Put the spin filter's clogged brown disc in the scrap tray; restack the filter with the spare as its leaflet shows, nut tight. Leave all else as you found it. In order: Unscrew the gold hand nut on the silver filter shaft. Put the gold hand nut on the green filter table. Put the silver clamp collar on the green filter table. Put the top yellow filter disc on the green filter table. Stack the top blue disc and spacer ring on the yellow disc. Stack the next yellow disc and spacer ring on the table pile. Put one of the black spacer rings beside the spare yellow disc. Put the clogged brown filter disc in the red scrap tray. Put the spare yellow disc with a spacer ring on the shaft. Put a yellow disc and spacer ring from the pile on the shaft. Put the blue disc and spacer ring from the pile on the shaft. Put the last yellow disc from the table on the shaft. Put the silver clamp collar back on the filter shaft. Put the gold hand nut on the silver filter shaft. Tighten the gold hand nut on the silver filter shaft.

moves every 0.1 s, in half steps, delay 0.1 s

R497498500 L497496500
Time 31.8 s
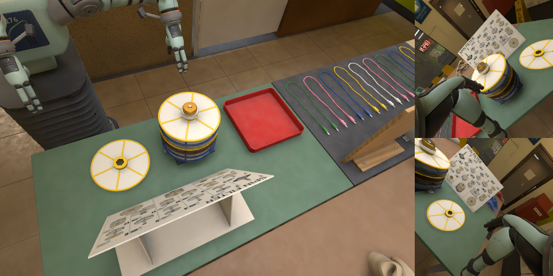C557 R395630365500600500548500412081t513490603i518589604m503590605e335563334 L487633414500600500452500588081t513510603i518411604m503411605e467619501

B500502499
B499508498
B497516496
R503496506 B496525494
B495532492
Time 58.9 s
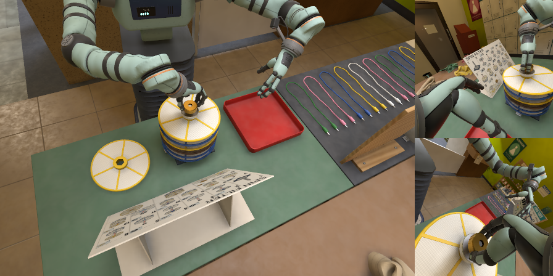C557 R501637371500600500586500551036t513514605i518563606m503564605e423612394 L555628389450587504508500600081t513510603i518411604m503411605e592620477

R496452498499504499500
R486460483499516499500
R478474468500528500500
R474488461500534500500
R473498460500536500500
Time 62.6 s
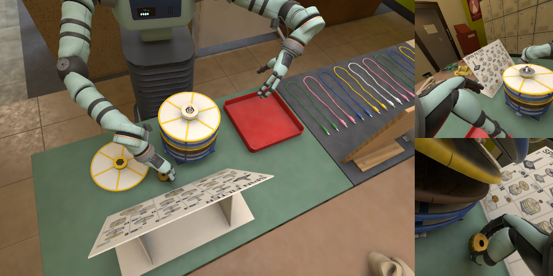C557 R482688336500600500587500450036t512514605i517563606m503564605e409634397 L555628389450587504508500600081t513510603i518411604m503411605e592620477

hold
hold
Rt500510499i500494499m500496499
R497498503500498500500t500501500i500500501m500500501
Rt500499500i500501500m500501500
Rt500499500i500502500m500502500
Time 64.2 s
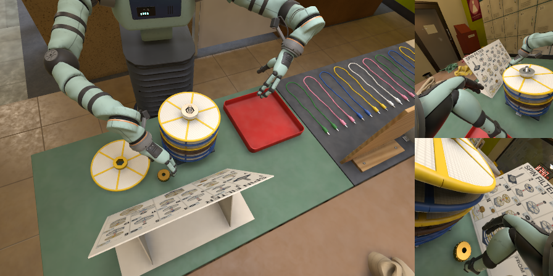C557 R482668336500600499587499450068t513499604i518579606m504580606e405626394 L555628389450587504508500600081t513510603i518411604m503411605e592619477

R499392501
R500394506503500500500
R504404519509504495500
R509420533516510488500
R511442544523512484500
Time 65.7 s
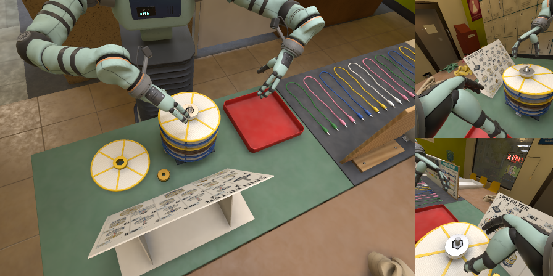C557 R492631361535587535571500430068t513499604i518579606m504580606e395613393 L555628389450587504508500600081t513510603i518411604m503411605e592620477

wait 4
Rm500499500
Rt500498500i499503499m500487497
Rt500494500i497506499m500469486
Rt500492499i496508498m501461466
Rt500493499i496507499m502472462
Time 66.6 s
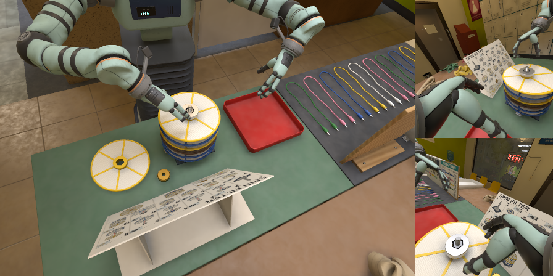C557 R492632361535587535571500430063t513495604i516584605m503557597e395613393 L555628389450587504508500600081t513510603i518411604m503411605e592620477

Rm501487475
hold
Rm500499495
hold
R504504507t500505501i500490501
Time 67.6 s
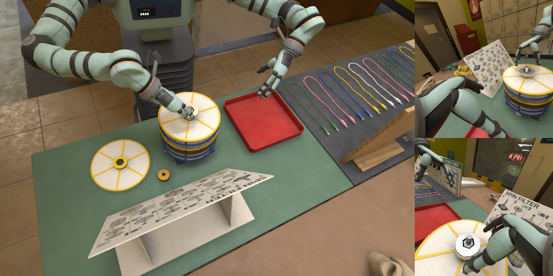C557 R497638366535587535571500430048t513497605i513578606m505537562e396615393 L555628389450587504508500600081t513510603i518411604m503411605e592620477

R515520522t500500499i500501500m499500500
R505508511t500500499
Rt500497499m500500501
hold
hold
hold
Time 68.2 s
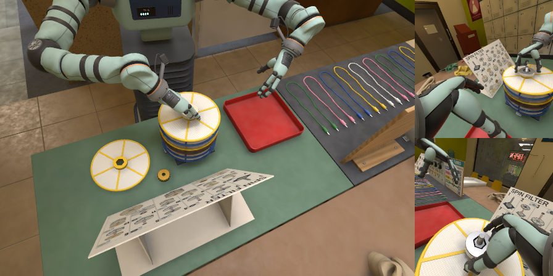C557 R501643370535586536571500430046t513499604i513579606m505537562e399618393 L555628389450587504508500600081t513510603i518411604m503411605e592620477

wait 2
Lm500501500
Li498500500m500513500
Li497500500m500540488
Li496500500m501546471
Li497500500m502536460
Lm502516469
Li499500500
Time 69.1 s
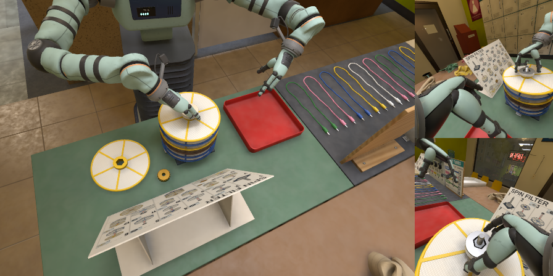C557 R501643370535586536571500430046t513499604i513579606m505537562e399618393 L555628389450587504508500600065t513510603i514411604m504454586e592620477

hold
Lm500500498
Rt500506500i500495500 Lt500495501i500505501
R497498503t500512500i500490500 Lt500489501i500511501
Ri500489500 Lt500492501i500508501
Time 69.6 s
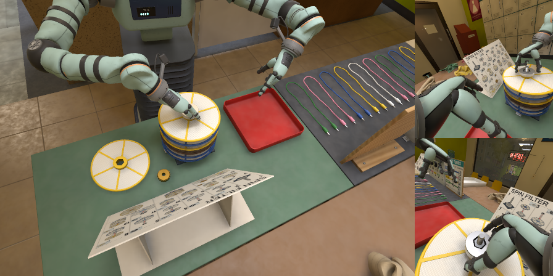C557 R501643370535586536571500430042t513502604i513576606m505537562e399618393 L555628389450587504508500600056t513508604i513415605m505463562e592620477

Rt500505500i500496500m500500499 Lt500494500i500506500
Rt501509500i501491500m500500497 Lt500495500i500504500
Rt501516499i501484499 Li500505501
Rt501518498i501483498m500500497 L484498498500496500500t500498500i500502500
Rt501520497i501481497m500500497 L464502490500490500500t500495500i500506500
Rt501520497i502480497 L441506481499482499500t500488500i500512499m500500497
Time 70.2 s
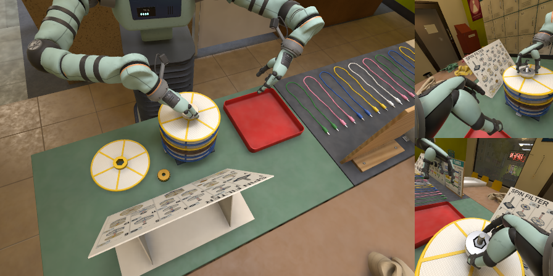C557 R501643370535586536571500430032t513509605i513570606m505537559e398618393 L554628389450587504507499600041t513497604i513425606m505463562e592620477

Rm500500497 L420508473499476499500t499500500i500498500m500501500
R496482501 L409510470499472501500t500504500m500500501
R497454503 L406510470499472501500t500506500e475514447
R490430498500502500500m500500498 L405510472497472500500
R476414489500504500500 L408512472499472499500
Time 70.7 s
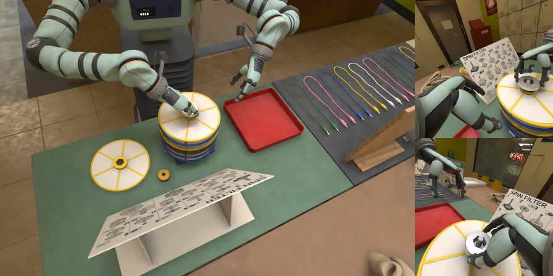C557 R501639370535586536571500430032t513509605i513570606m505537556e399616393 L533632382450587493485500599039t513496605i513425606m505463562e588621467

R453436479500508500500 L419510475500476500500
R425484464500514500500i501480497m500501498 L436506481499482501500
R409520456500516500500 L458502490497488500500
R408534455500516500500 L480498497
R411542455500516500500
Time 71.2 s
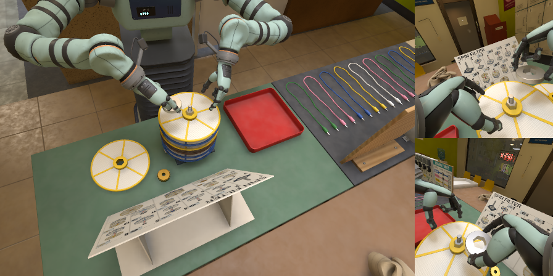C557 R485630362539586532564500423032t513509605i513570606m505538553e387610395 L514635375453587482465500594040t513497605i513424606m505463563e578622453

R414546458500516500500 L500498503500500500500
R416548458499516501500
R416550458499516501500
R416552458500516500500
R416552458500516500500
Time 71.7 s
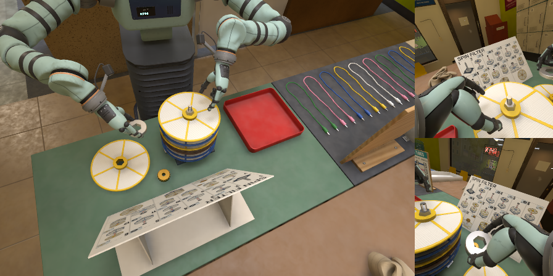C557 R463642351543586526552500415032t513509605i513570605m505538553e370616402 L513635375453587482465501594040t513497605i513424606m505463563e578622453

R418554459501516501500
R419554461500514500500
R419554461499514501500
R418554459499516501500
R418554459500516500500
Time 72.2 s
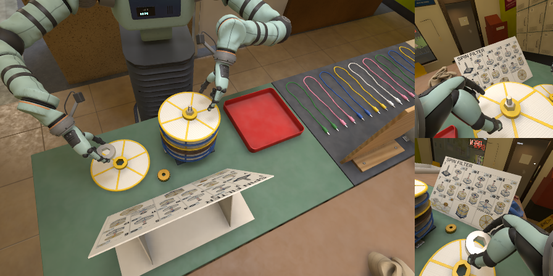C557 R438659338547586519538500408032t513509605i513570605m505538553e362622409 L513635375453587482465501594040t513497605i513424606m505463563e578622453

R419554461500516500500
R421552459499516501500
R421552459499516501500
R429548465499514501500
R444536473499512501500
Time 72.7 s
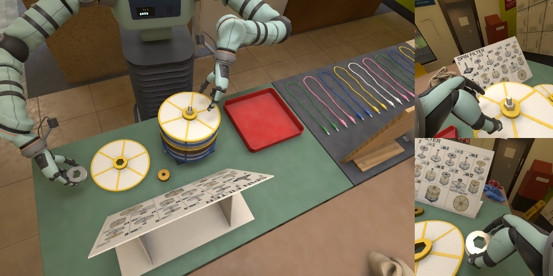C557 R414675326549586512524500403032t513509605i513570605m505538553e361630412 L513635375453587482465501594040t513497605i513424606m505463563e578622453

R467520485499508501500
R489506494
hold
hold
hold
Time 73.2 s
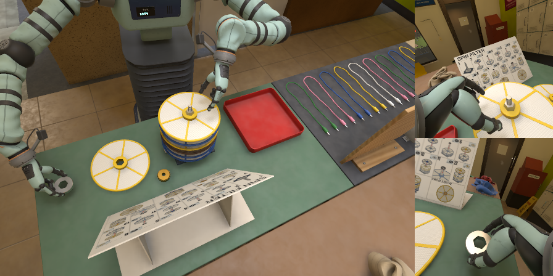C557 R406681321550586509518500402032t513509605i513570605m505538553e363633411 L513635375453587482465501594040t513497605i513424606m505463563e578622453

R500494503
hold
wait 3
L503496503
R504496504 L504496504
L504498504
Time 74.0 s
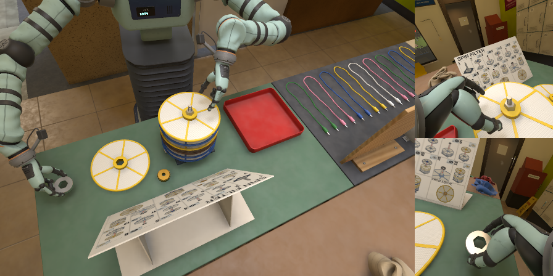C557 R406681321550586509518500402032t513509605i513570605m505538553e363633411 L513634375453587482465501594040t513497605i513424606m505463563e578622453

hold
hold
hold
R501510501 L486510497
R501524501 L472524491
R500528503 L465532489
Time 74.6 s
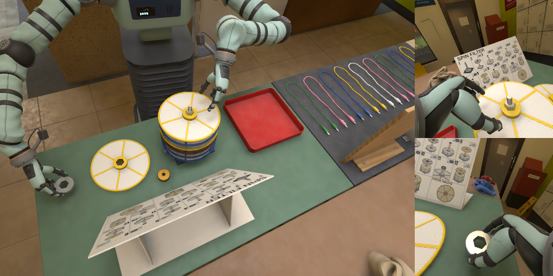C557 R406682321549586509518500402032t513509605i513570605m505538553e364634411 L513635375453587482465501594040t513497605i513424606m505463563e577623452

R500524503 L464534488
R501514504 L465532489
L471526492500500500500
R503496503 L483514497
hold
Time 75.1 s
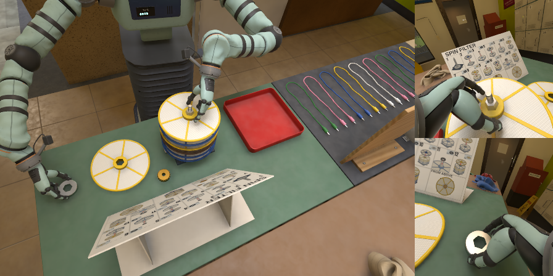C557 R406689321550586509518500402032t513509605i513570605m505538553e366637411 L502645371454587483465500594040t513497605i513424606m505463563e570629447

hold
R500496503
R500496503
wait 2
Rt501510499i501490499 L500498503t500495500i500505500
Rt499500500i500499500 Lt500490500i500510500
Rt500499500i500501500 Lt500489500i500511500
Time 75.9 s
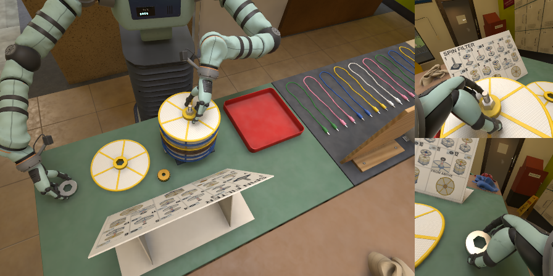C557 R406689321550586509518500402033t513509605i513570605m505538553e366637411 L502646371454587482465500594039t513496605i513425606m505463563e570629447

Rt500499500i500501500 Lt500498500i500502500
Rt500498500i500502500 Lt500493499i500508499m500500498
Rt500498500i500502500 Lt500486498i501515498m500500497
Rt500491500i500508500m500499504 Lt500483497i501517497
R501492504t500493500i500506500m500500505 Lt501480496i502520496m500500497
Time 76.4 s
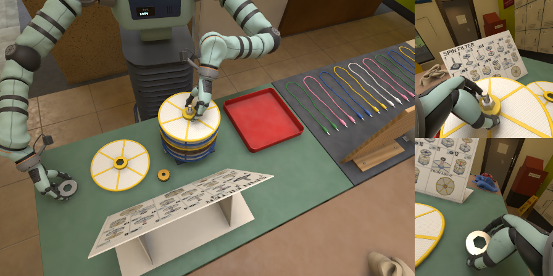C557 R406689321550586509518500402037t513506605i513573605m505538553e366637411 L502646371454587482465500594028t513489604i513433605m505463561e570629447

R501480504m500500505 Li502520496
R501464501m500500505 Lm500500497
R501448501m500500504
R501438504m500499504 L501492504
R501446504 L501470504m500500498
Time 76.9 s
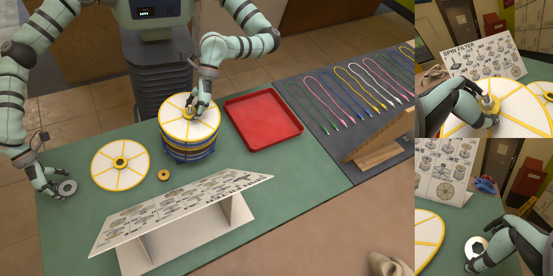C557 R406684321549586509518500402047t513499605i513579605m505537559e364634411 L502646371454587482465500594027t513487604i513434605m505463557e570629447

R501460504e495476494 L500444503
R500476503 L503418503
R501488501 L510404502500498500500m500500498
L537424493500490500500
L568452482500482500500
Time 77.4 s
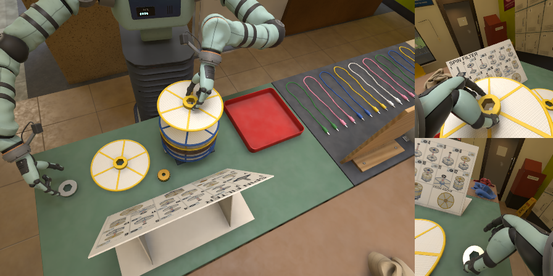C557 R406674321550586509518500402046t513499605i513579605m505536562e361628411 L502630371454587482464500593026t513487604i513434605m505463555e570619444

L588484480500476500500
L598506479499474501500
R501496504 L598516476499474501500
L597520478500474500500
L594522477500472497500
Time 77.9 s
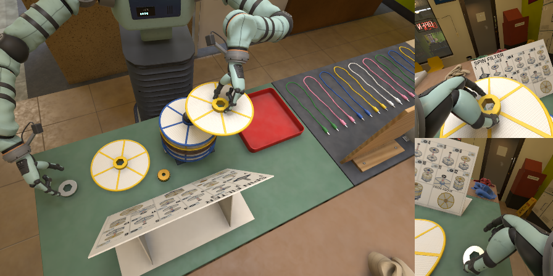C557 R406674321549586509518500402046t513499605i513579605m505536562e361628411 L526627363458586473445500584026t513487604i513434605m505463554e577616449

L594524477499472499500
L593526479499474499500
L593528479499474499500
L594530477499474499500
L593534479500474500500
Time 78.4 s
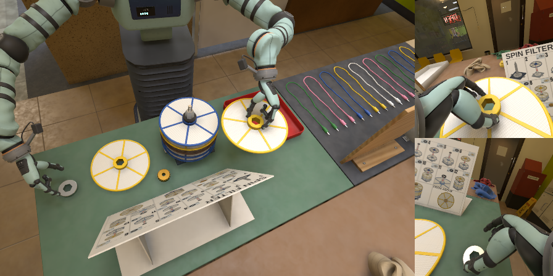C557 R406674321549586509518500402046t513499605i513579605m505536562e361628411 L552634356466587463426500567026t513487604i513434605m505463554e580618454

L586542480500474500500
L578552481499476499500
L568566482499480499500
L563576485499482499500
L558580486499482499500
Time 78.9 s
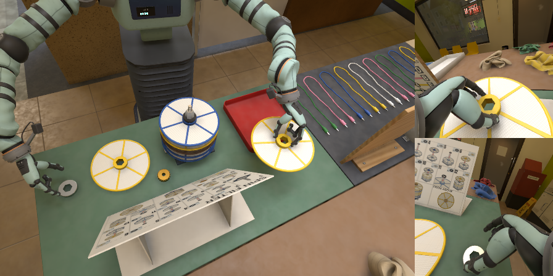C557 R406674321549586509518500402046t513499605i513579605m505536562e361628411 L576649349475587457413499549026t513487604i513434605m505463554e578623453

L554580488499484499500
L550582489499484499500
L544582489499486499500
L530568494499492499500
L513550499499496499500
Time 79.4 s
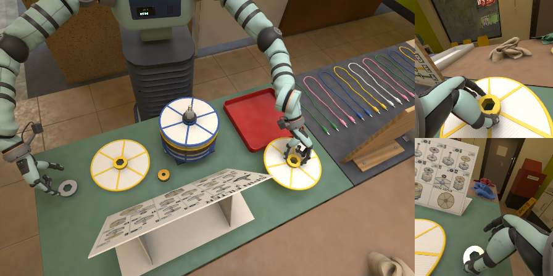C557 R406674321549586509518500402046t513499605i513579605m505536562e361628411 L591672344482587454407499535026t513487604i513434605m505463554e571631448

L503526503
L499508501499498499500
hold
L498496504
hold
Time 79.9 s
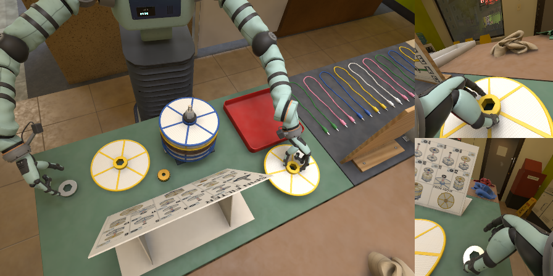C557 R406674321549586509518500402046t513499605i513579605m505536562e361628411 L593680343484587453406500533026t513487604i513434605m505463554e567633446

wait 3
L497494503
hold
hold
L498496504
hold
hold
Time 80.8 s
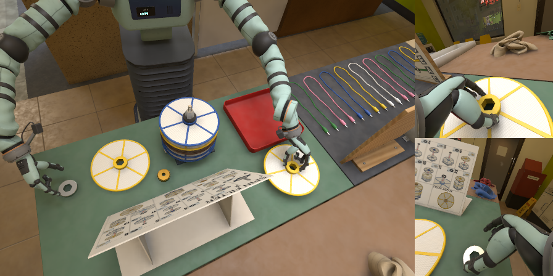C557 R406674321549586509518500402046t513499605i513579605m505536562e361628411 L593680343484587453406500533026t513487604i513434605m505463554e567633446

L500510506
L500524506
L498528504
L498524504
L500514506
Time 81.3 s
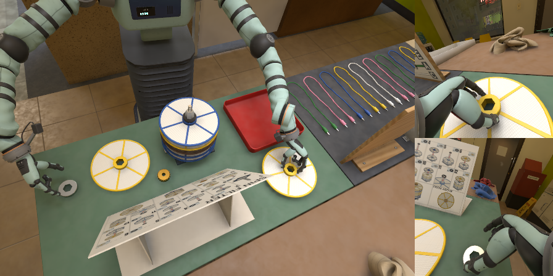C557 R406674321549586509518500402046t513499605i513579605m505536562e361628411 L593684343483587453406500533026t513487604i513434605m505463554e566635445

L498504504
L498500504
hold
hold
hold
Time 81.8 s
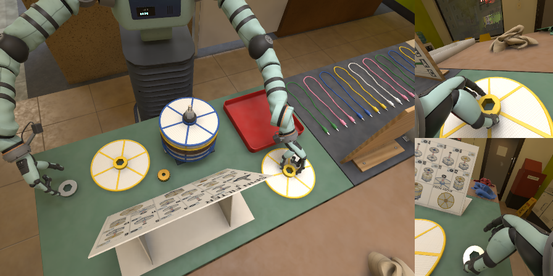C557 R406674321549586509518500402046t513499605i513579605m505536562e361628411 L593687343484587453406500533027t513488604i513433605m505463554e564635445

Lt500490499i500511499
Lt500499500i500501500
Lt500501500i500499500
Lt500502500i501499500
Lt500502500i500498500
Lt500502500i500498500
Lt500508500i500492500m500501503
L498492504t500507500i500494500m500500505
L497468506500502500500m500501506
L488444508m500500505
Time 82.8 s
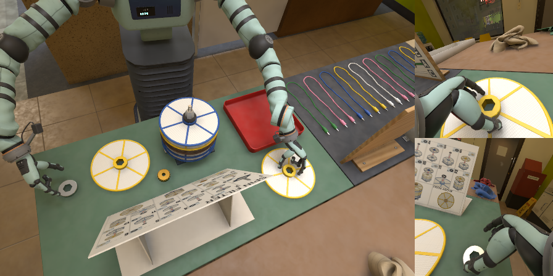C557 R406674321549586509518500402046t513499605i513579605m505536562e361628411 L593686343484587453406500533039t513496605i513425606m505464557e565635445

L463434519500508500500m500500504e539486530
L434432529500514500500
L420438537501518501500
L414444537500520503500
L411446537500520503500
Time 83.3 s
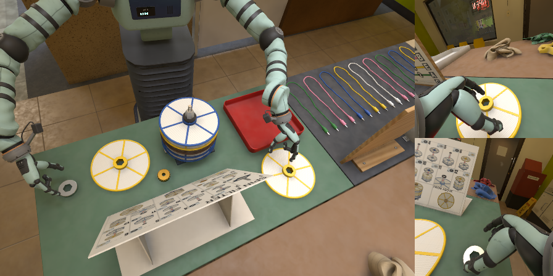C557 R406674321550586509518500402046t513499605i513579605m505536562e361629411 L578669350479587455410501543041t513498604i513425606m505464562e575633454

L411446537501520501500
L413446535501520501500e512484507
L413446535501520501500
L411446537501520501500
L411448537501520501500
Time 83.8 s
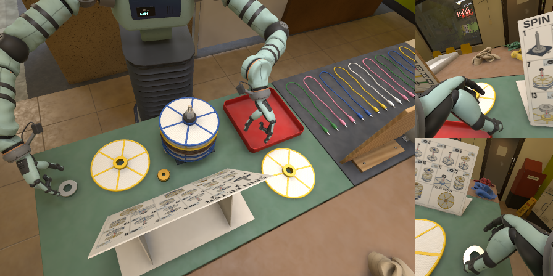C557 R406674321550586509518500402046t513499605i513579605m505536562e361629411 L554655360471587459419501559041t513498604i513425606m505464562e580630459

L410452538501522501500
L407456538501522501500
L405464539501522501500
L403472539501522501500
L401482535501520501500
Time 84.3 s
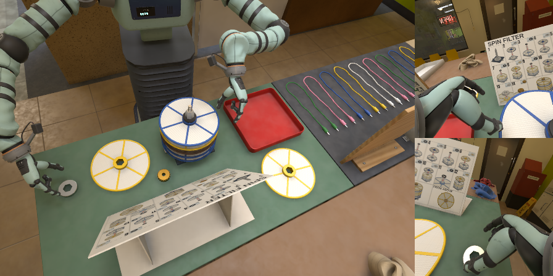C557 R406674321550586509518500402046t513499605i513579605m505536562e361629411 L528644372464587466432501574041t513498604i513425606m505464562e579627456

L403496528501520501500
L413520507501514501500
L430538484
L448540477500504500500
L465532481
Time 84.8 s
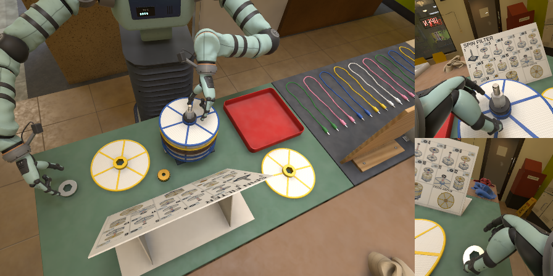C557 R406674321549586509518500402046t513499605i513579605m505536562e361629411 L505649374460587471441500581041t513498604i513425606m505464562e570631447

L483518491
hold
L503498503
hold
hold
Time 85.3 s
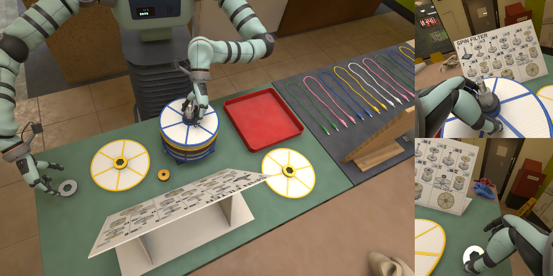C557 R406674321550586509518500402046t513499605i513579605m505536562e361629411 L501653371460587471442500582041t513498604i513425606m505464562e565634445

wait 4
L503496503
hold
hold
L501498501t500497500i500502500
L501496501499498501500t500492500i500508500
Lt500488500i500511500
L503498503500500500500t500489500i500510500
Lt500496500i500504500
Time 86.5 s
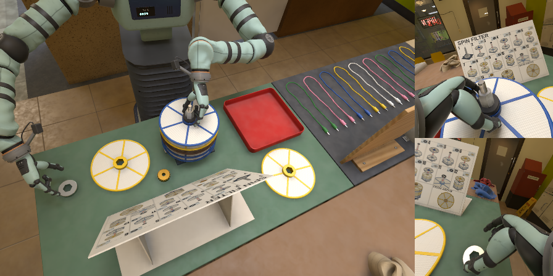C557 R406674321550586509518500402046t513499605i513579605m505536562e361629411 L502652371460587470441500581031t513491605i513431606m505464562e565634445

Lt500491499i501509499m500500498
Lt500484497i501517497m500500497
Lt500483497i501517497
Lt501480496i502520495m500500497
hold
Lt500480496i502520496m500500497
L500492503
L500466503e503478492
